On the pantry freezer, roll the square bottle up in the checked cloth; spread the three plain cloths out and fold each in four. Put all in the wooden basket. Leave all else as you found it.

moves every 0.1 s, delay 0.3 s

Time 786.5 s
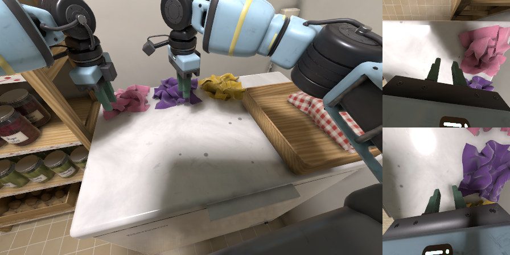C548 R493573352500600499455501589030e560530315 L441573339500600499498501600028e408521270

hold
hold
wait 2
B501499500
B501498500
B502496500
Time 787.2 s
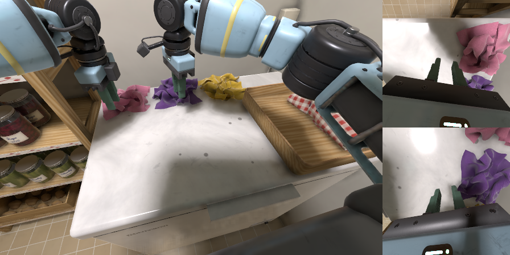C548 R491574352500600499452501588027e557530315 L442574341500600500499500600028e409521271

B503495500
B503494500
B503494500
B504493500
B505492500
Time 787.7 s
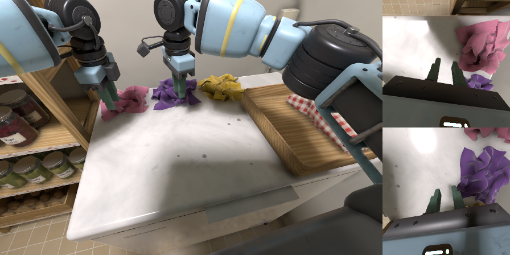C548 R491574352500600499452501588027e557530314 L442574341500600500499500600028e409521271

B505491500
B505491500
B505491500
B504491500
B504491500
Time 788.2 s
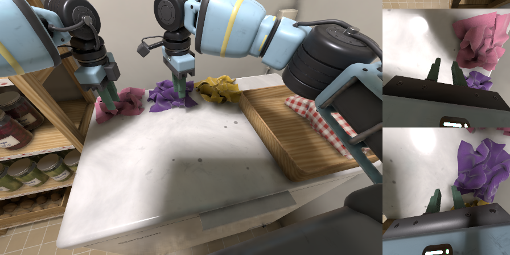C548 R491574352500600499452501588027e557530314 L442574341500600500499500600028e409521271

B505492500
B505492500
B504493500
B504493500
B503494500
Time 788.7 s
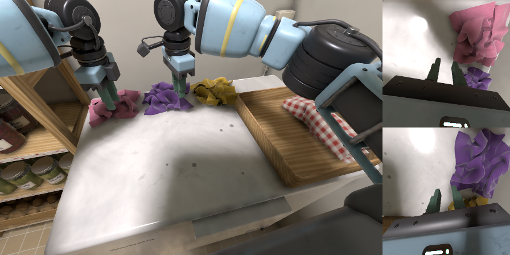C548 R491574352500600499452501588027e557530315 L442574341500600500499500600028e409521272

B502495500
B502497500
B502498500
hold
hold
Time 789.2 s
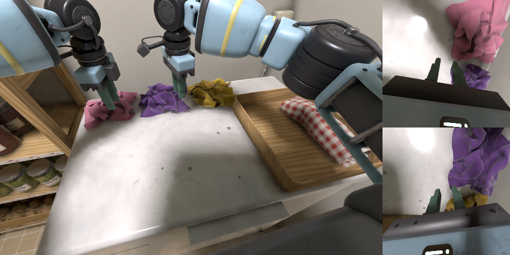C548 R491574352500600499452501588027e557530314 L442574341500600500499500600028e409521271

hold
hold
hold
hold
hold
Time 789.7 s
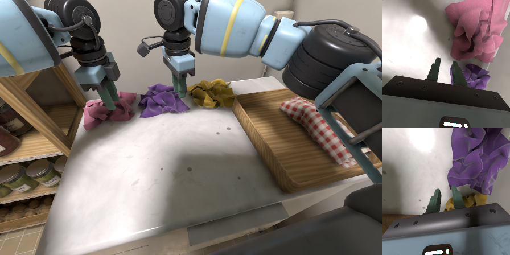C548 R491574352500600499452501588027e558530315 L442574341500600500499500600028e409521271

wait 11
R501502503 L504502504
R502505506 L509505508500501500500
R503508509 L515508512
R503510510 L518509515500501500500
R503511511 L519510516500502500500
R503511511 L518510516501502500497
R504512511 L518512515501502500500
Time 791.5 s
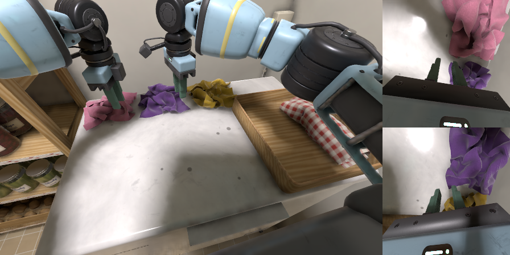C548 R491576355500600499452501588027e557531315 L446576344500600500500500600028e414523274

R504514510501500500500 L517513514500502500500
R502518508 L513517511500503500500
R501521506 L509521507
R500522503 L504522504
R500520500 L500520502
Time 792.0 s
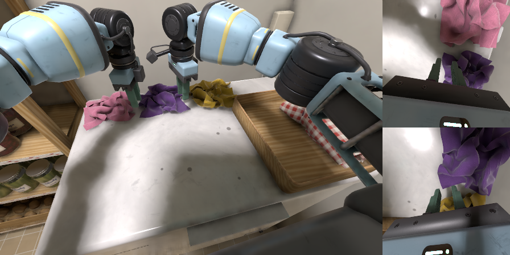C548 R493582361500600500452500588027e555535315 L456582352500600500504500600025e431529280

R500516499 L500516500500501500500
R500512500 L500511500
L501506500
hold
R500500500
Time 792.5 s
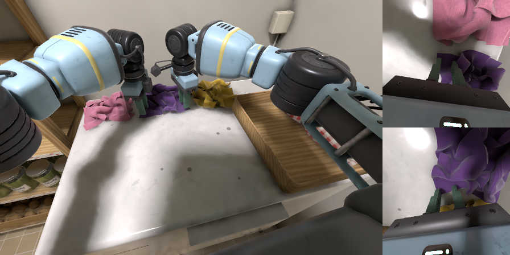C548 R493593362500600500452500588027e555540315 L458593354500600500506500600025e435535281

R500500500500501500500
hold
L499500500
hold
R500502500 L500502500
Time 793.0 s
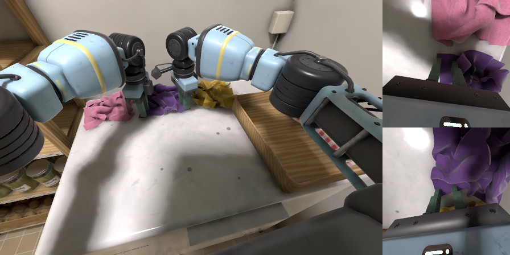C548 R493594362500600500452500588027e555541315 L458594354500600500506500600025e435536281

R500503500 L501503500
R500504500 L500503500
R500503500 L500503500
R500503500 L500503500
R500503500 L500503500
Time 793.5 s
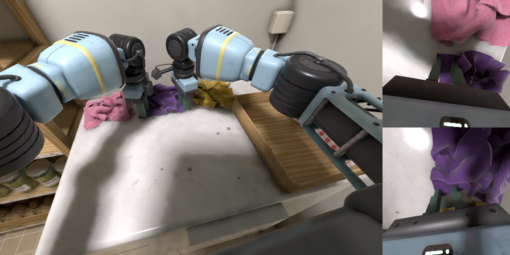C548 R493595362500600500453500588027e555542315 L458595354500600500506500600025e435536281

R500504500 L500504500
hold
hold
hold
hold
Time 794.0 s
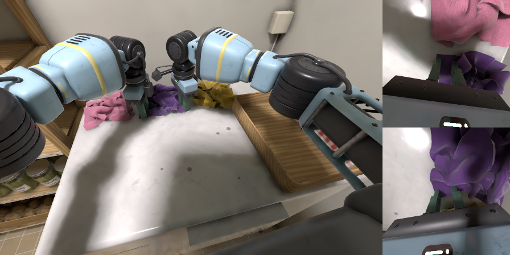C547 R493596362500600500452500588027e555542315 L458596355500600500506500600025e435537282

R500504500500500500496 L500504500500500500496
hold
L500503500
hold
R500504500500500500496 L500504501500500500496
hold
R500503501500500500495 L500503501500500500496
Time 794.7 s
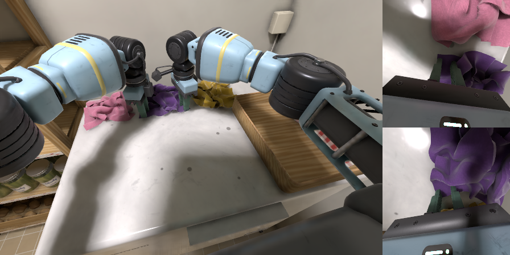C547 R493596362500600500452500588023e555542315 L458596354500600500506500600021e434537281

hold
R500504501500500500496 L500504501500500500495
hold
R500504501500500500497 L500504500500500500497
hold
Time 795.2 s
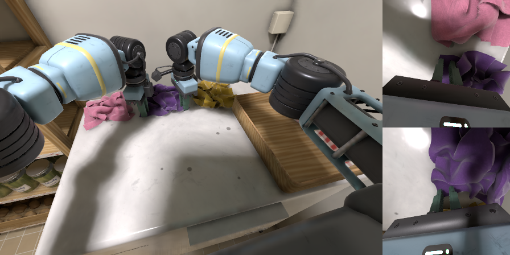C547 R493596362500600500452500588012e555542315 L458596355500600500506500600010e434537281

R500504501499500500497 L499504501500500500497
hold
R500504501500500500505 L499503501499500500507
hold
L500504501500500500500
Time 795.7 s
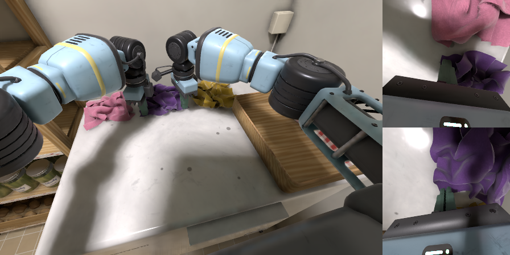C547 R493596362500600500452500588002e555542315 L458596354500600500506500600000e434537281

hold
hold
hold
hold
hold
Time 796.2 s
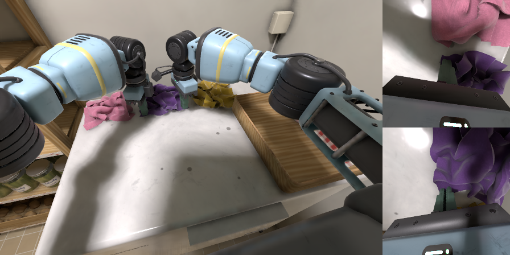C547 R493596362500600500452500588004e555542315 L458596354500600500506500600000e434537282

R500504500500500500495 L500504501500500500495
hold
hold
hold
hold
hold
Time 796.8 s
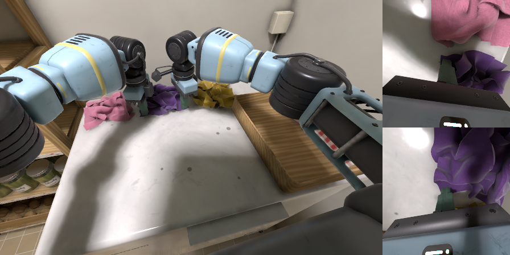C547 R493596362500600501452500588000e555542315 L458596355500600500506500600000e434537282

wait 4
R500502501 L499501500
R500499501499500500510 L499498500499500500510
R500495501499500500509 L500494501500500500509
R500491501499500500520 L501490501500500500522
R499489501 L500490500
R498491503500500500525 L501491501500500500525
R497493505 L500492502
R498493505500500500507 L500493502500500500507
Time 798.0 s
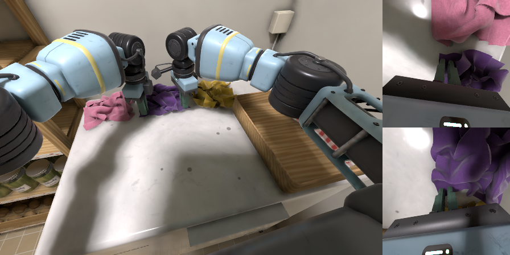C548 R493595362500600499452501588008e555541315 L458594354500600500506500600008e435536281

R498494504 L500495501
R498496503 L501496500
hold
hold
R500500500 L500500501
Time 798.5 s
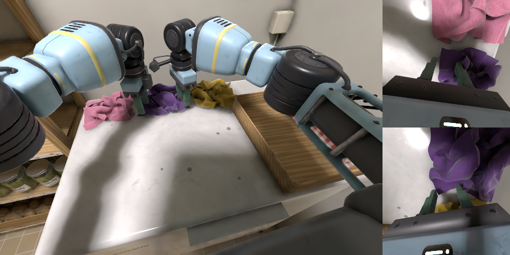C548 R492590364500600499452501588046e551539314 L458589355500600500506500600046e437534281

hold
hold
hold
L500500500500504500500
L500500500500509500500
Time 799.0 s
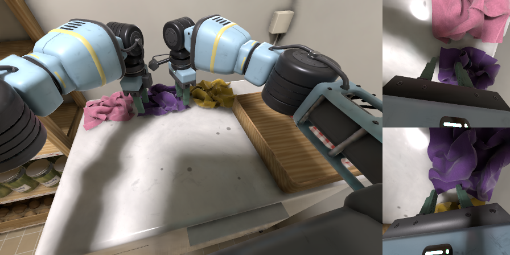C548 R492589365500600499452501588046e550539314 L458589355500600500506500600046e437534281

R500500501 L500500500500513500500
R500500501500499500500 L500500500500516500500
R500500501 L500499501500517500500
R500500501501499500500 L500499501500517500500
L500500500500518500500
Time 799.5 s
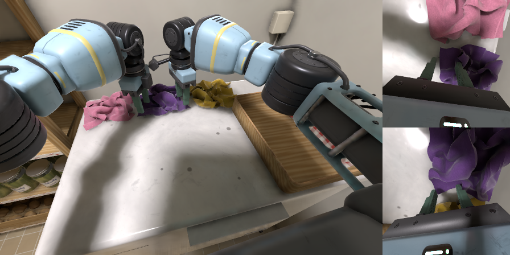C548 R492589365500600499452501588046e550539314 L458589355500600500515500599046e437534281

R500500501500499500500 L499500500500518500500
L499500501500517500500
L500500501500517500497
R500500500500499501500 L501500500500517500500
L500500500500517500500
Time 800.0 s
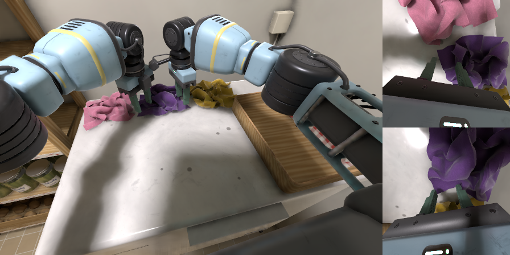C548 R492589366500600500450500587046e550539314 L458588355500600500550500587046e437534281

R500501501500499500500 L500500501500517500500
R500500501500499500497 L500500501500517500500
R500500500 L500500500499517500500
R500500500 L500500500499517500500
R500501500501499500500 L500501500500517500500
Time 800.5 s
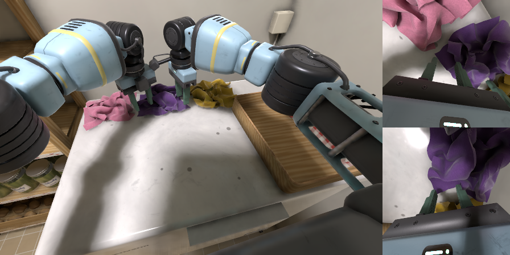C548 R492589366499600500449500586046e550539314 L458588356500600500575500566043e438534281

R500503500 L500503500500515500500
R500508500 L500509500500509500500
R500512500 L500514500
R500512501 L499514500
R500509501 L499510500
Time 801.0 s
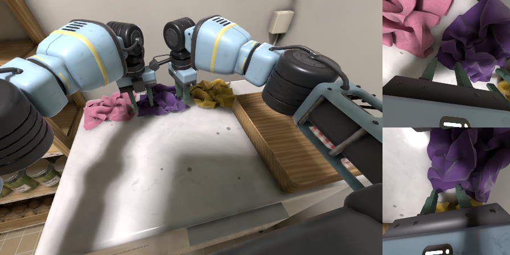C548 R492590366499600501448499585043e550539314 L458589356500600500592500539043e439535282

L500505500
R500501499
hold
hold
hold
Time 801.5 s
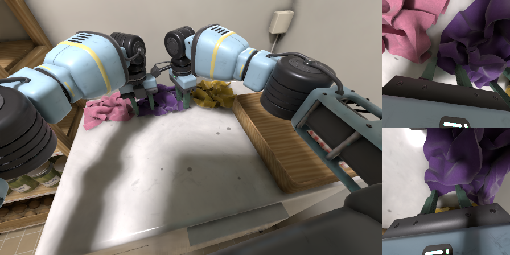C548 R492595366499600501448499585043e550542314 L458595356500600500593500537043e439538282

R500501500 L500501500
R500503500 L500503500
R500504500 L500504500
R500504501 L500504500
R500504501 L500504500
R500505500 L500505500
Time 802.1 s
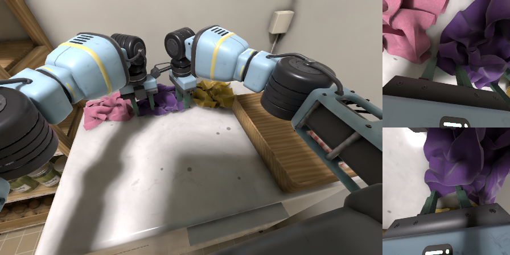C548 R492595366499600501448499585043e550542314 L458595356500600500593500537043e439538282

hold
hold
R500506500
hold
R500505500
hold
R500505501500500500497 L500504500500500500495
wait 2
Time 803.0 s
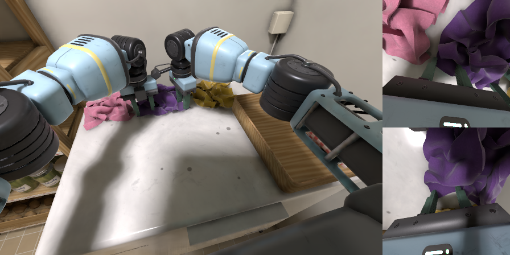C547 R492596366500600501448499585043e550543315 L458596356500600500593500537043e439539282

hold
R499505501500500500496 L500505500499500500497
hold
hold
hold
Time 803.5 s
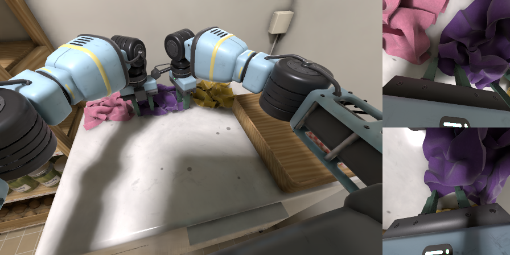C547 R492596366500600500448500585040e550543315 L458596356500600501593500537039e438539282

R500505501500500501496 L500505500500500500496
hold
L500504501
hold
R500505501500500500496 L500505501499500500496
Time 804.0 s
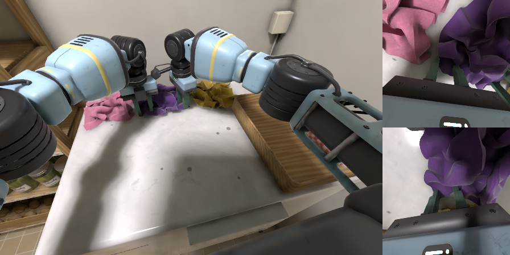C547 R492596366499600500448500585033e550543315 L458596356500600500593500537032e438539282

hold
hold
hold
R499505501500500500496 L500505500500500500496
hold
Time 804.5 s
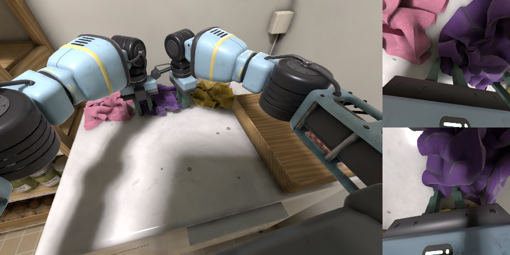C547 R492596366500600500448500585029e550543315 L458596356500600500593500537028e439539282

hold
R500506501
R500505501500500500497 L500504501500500500497
L500505501
hold
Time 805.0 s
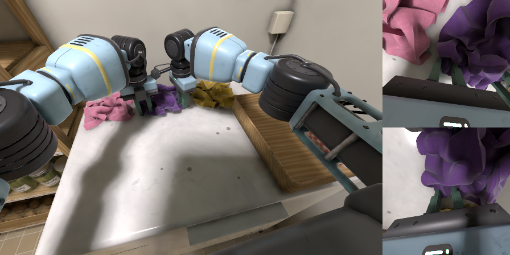C547 R492596366500600500448500585025e549543315 L458596356500600500593500537024e438539282

hold
R499506501500499500495 L500505501499500500496
hold
hold
R500505500
R500505500500500501497 L500505500500500500496
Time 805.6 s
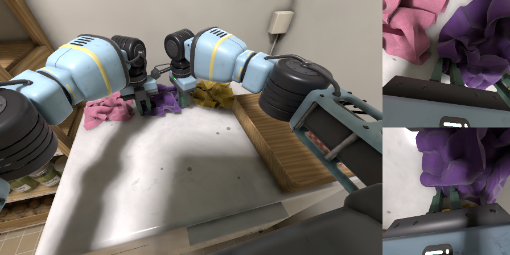C547 R492596366500600500448500585018e549543315 L458596356500600500593500537018e439539282

hold
hold
R500506501
R500506501500500500495 L500505501500500500496
hold
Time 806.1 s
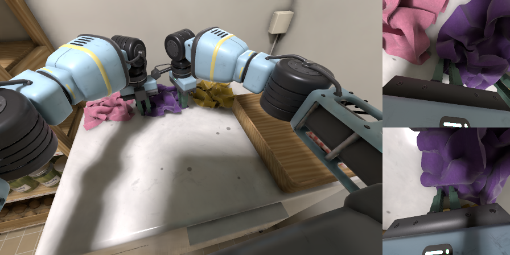C547 R492596366499600501447499585015e550543315 L458596356500600500593500537014e438539282

R499505501
hold
R499506501499500500497 L500505501499500500497
hold
R500505501500500500503
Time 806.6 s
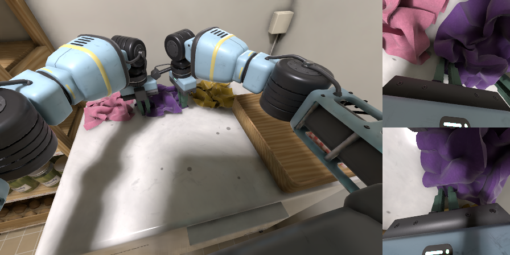C547 R492596366500600501448499585010e550543315 L458596356500600500593500537011e438539282

hold
R500505501500500500497 L500505500500500500497
R500506501
R500506500500500500505 L499505500500500500505
hold
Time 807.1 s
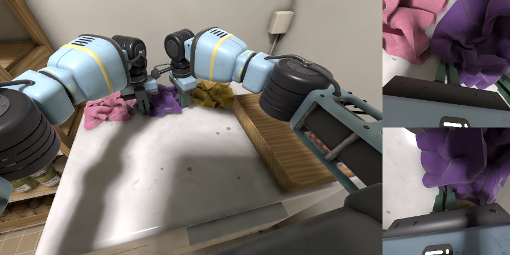C547 R492596366500600501448499585006e550543315 L458596356500600500593500537002e439539282

R500505501499500500495 L499504501499500500495
hold
R500506500 L500505501
hold
R500505500
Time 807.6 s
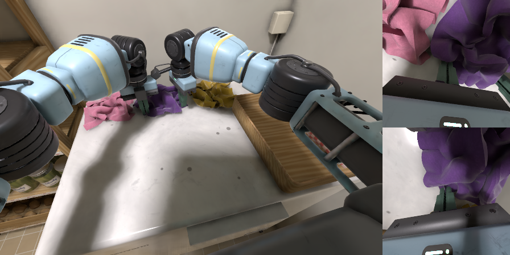C547 R492596366500600500448500585002e550543315 L458596356500600500593500537002e438539282

hold
R500506500
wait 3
R501500499501501501500 L500499500502501500500
R502493498503503501500 L500492498504501501500
R503483496505504501500 L500482496505501501500
R503475493505504502500 L501476493506502501500
R504474492505505502500 L501474491506502501500
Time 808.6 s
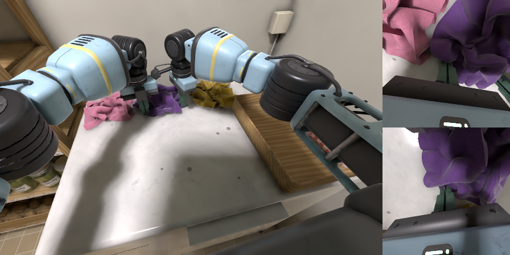C548 R492596366499600501448499585002e551543315 L458596356500600501593500536002e437538282

R504475492504504502500 L500475491505501501500
R503475492505504502500 L500476492505501501500
R503475491505504502500 L500476491505502502500
R503475491505503502500e515486499 L500475490506502502500
R503476491506503502500e516485498 L500475490506502502500
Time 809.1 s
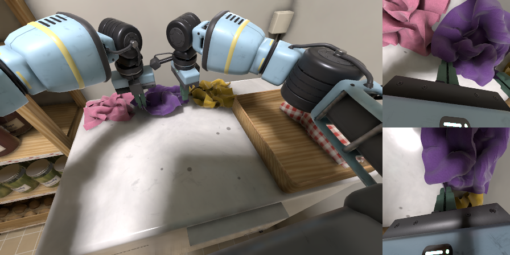C548 R494585363497599510455489589002e562538316 L459585353497599511594499534002e423529278

R503476490506503502500 L500476490505502502500
R503476490505503502500 L500476490505502502500
R504477490505503502500 L500477489505501502500
R503476490505503502500 L500477488505501502500
R504475490505503502500 L500477488505502502500
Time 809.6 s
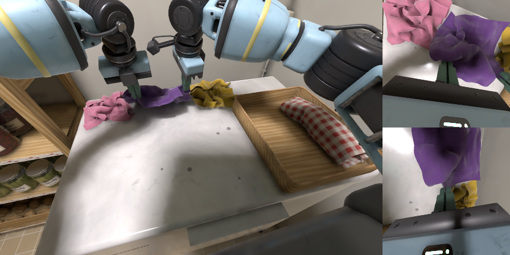C548 R496570357493597522462477589002e570531315 L459570347494597523595499530002e415519274

R503476490505502502500 L499476489505502502500
R503476490505502502500 L499476489505501502500
R503476490505503502500 L498476489505501502500
R502476491505502502500e506486496 L498476490505501501500e493483488
R501476491505501502500e505485496 L497476490505500501500e493485488
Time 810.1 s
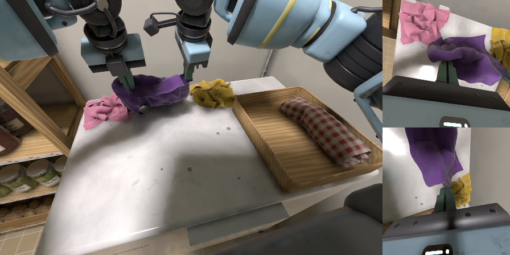C548 R498557351491594532468466588002e575525314 L459557340491594533596500527002e410512268

R500475490505501502500 L497476489505500502500e493486488
R500475490505501502500 L497476489505500502500
R499476490505501502500 L496475490505500501500
R498476491505501502500 L495476490505500501500
R497476491505501502500 L495476490505500501500
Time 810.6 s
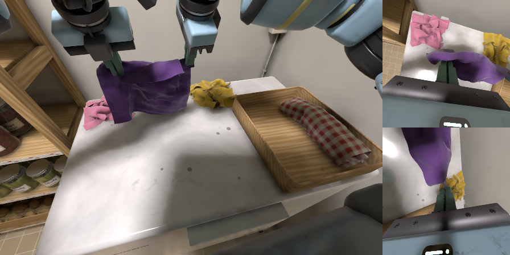C548 R499544346488590542472457586002e578518312 L457544334489590542596500527002e406503262

R497476490505501502500 L495476490505500502500e493495491
R498478491504501502500 L495478490505500502500e493499494
R498480492504501501500 L495481492504500501500e494498494
R498485494503501501500 L496485494503500501500e496496494
R498489496502501501500 L497489496502500501500
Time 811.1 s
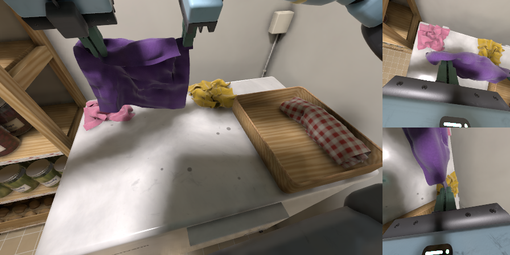C548 R498532341486586550475448582002e578512310 L455531329487586550596500526002e402498256

L499494498
R500498500
hold
R500500500
hold
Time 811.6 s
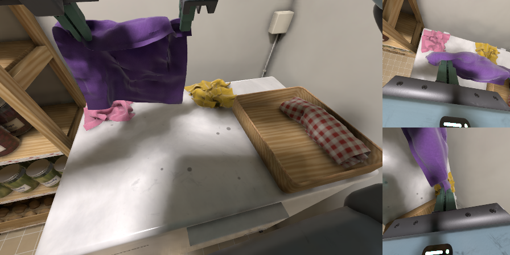C548 R497523338485582555478443579002e577508309 L453523326485582555596500526002e400497254

hold
hold
hold
hold
hold
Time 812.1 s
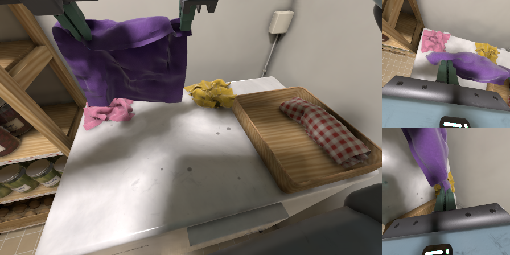C548 R497523338485582555478443579002e577508308 L453523326485582555596500527002e400497253

hold
hold
hold
hold
hold
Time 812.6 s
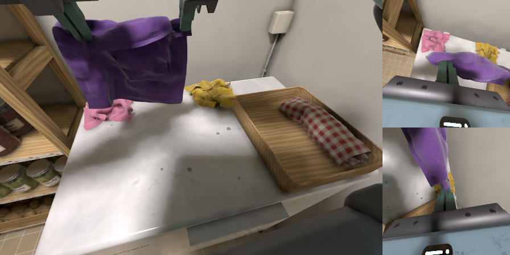C548 R497523338485582555478443579002e577508308 L453523326485582555596500527002e400497254

hold
hold
hold
hold
R502503505 L499503503
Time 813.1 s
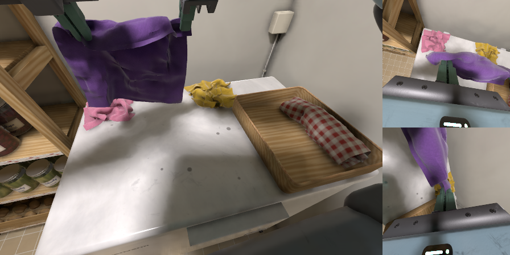C548 R497523338485582555478443579002e577508308 L453523326485582555596500526002e400497254

R504506510499500500500 L499506507499500499500
R507510514498500500500 L499510511498500499500
R509513516497500499500 L498513513497500499500
R510516516497500499500 L498516511497500499500
R509518513497500499500 L499518508497500499500
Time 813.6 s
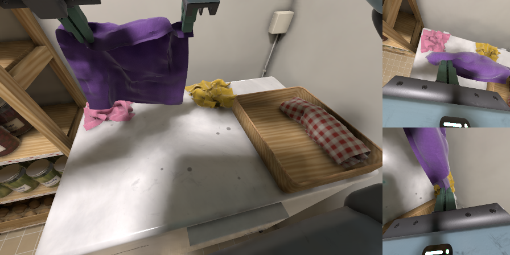C548 R498524341485583554478444580002e578509309 L453524328486583554596500527002e400498254

R507521508496500499500 L500520504496500499500
R507522503495500499500e507507501 L501523500495500499500
R506523498494500498500e507508501 L502523495494500498500
R505522494493500498500 L502523490493500498500
R505522492493500498500 L502522486493500499500
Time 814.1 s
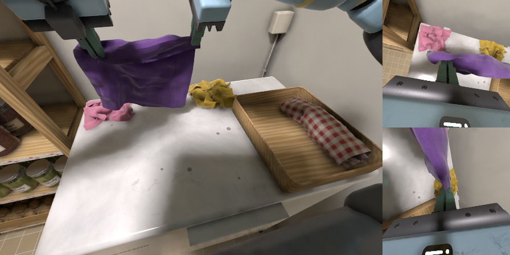C548 R502533347486586549477449583002e581515310 L452533332487586549596500527002e401502258

R505521491494500498500 L503522485493500499500
R506521491495501498500 L503521485494500499500
R505521490494501498500 L502520485494500499500
R505520489494500498500 L502520484494499499500
R506520488495500498500 L502520484494499499500
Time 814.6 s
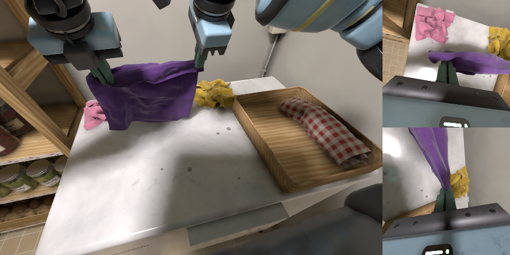C548 R505545344489592538475460588002e584520311 L454546327490592539596499526002e399507260

R507519487495501498500 L502520483495500499500e496505499
R506519486495501498500e507505499 L502519482495500500500
R506518486496500498500 L502518482495500500500
R506517486496500498500 L502518482495500500500
R507518486496501498500 L502518482495500500500
